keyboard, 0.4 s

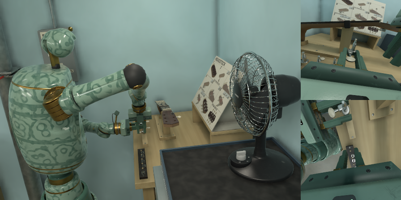R -100 621 1307, -2 99 14, 100 1 7, 22. L -97 642 1417, 100 -1 8, 8 1 -100, 24. Base. Camera 735, -3 33 94, 100 9 0

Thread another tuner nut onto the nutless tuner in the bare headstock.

R> a2 f42 s48 k6 L> x24
